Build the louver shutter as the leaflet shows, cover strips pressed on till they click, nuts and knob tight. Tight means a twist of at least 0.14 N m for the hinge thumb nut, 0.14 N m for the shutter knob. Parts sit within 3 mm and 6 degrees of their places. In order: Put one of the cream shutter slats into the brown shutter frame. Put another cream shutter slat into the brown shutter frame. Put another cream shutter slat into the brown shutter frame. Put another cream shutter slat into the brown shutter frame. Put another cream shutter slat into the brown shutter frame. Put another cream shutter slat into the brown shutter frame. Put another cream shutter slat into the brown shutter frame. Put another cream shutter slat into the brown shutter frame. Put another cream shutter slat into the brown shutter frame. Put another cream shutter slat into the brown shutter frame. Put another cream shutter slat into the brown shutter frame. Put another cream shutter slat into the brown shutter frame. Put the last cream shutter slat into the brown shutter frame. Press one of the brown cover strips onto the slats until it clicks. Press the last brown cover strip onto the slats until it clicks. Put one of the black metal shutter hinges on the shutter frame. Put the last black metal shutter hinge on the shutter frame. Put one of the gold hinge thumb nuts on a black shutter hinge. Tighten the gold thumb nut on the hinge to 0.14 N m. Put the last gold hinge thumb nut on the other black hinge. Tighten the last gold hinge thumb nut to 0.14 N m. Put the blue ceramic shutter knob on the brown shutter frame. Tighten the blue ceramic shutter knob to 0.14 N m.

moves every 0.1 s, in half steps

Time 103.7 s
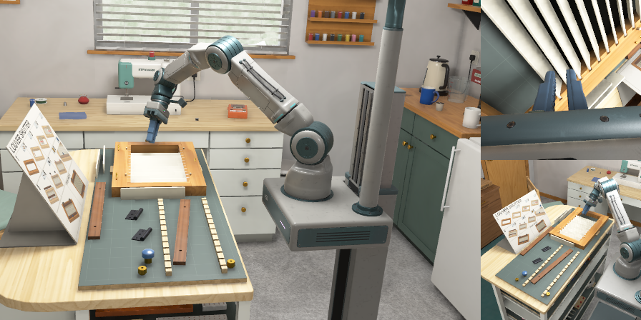C520 R429656719485585450478448418013e492571686

R430502443532568489500
R432502444531568485500
R434500444530570482500
R436502443529570478500
R438500440525570474500
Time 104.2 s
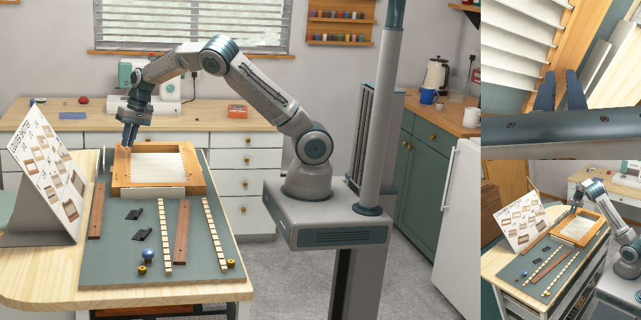C520 R410656703479597492423478441013e488570657

R435504437519568474500e448586418
R430510429515562475500
R435518429511546480500
R447522442505526488500
R466518466
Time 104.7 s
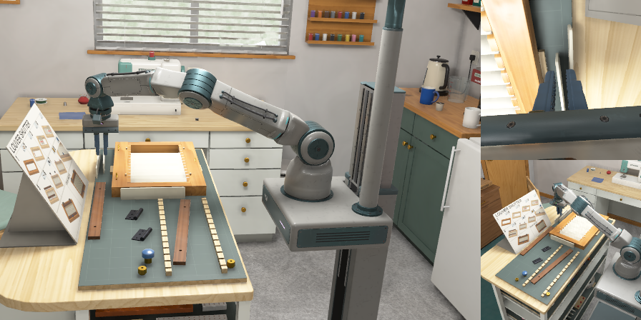C520 R393659686499600510402501480013e475592646

R484510485500502500500
hold
hold
R500498500
R499508499
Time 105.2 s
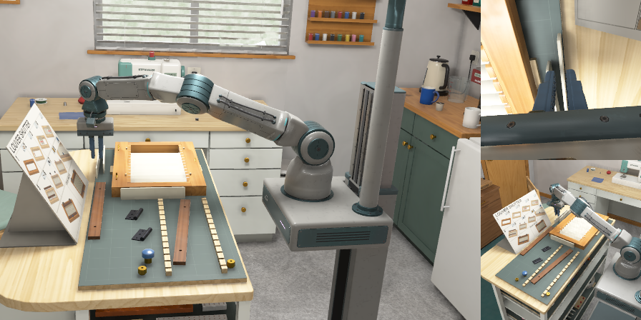C520 R391660684499600510402501481013e474595647

R497528497
R498542496
R500542497
R499528499
R500514500
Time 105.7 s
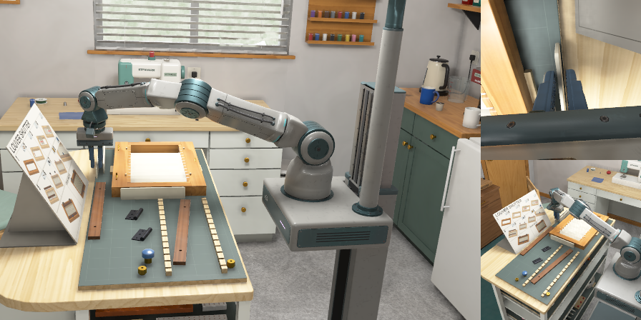C520 R391669683499600510402501481013e473598646

hold
hold
hold
R499498501500500500487
hold
hold
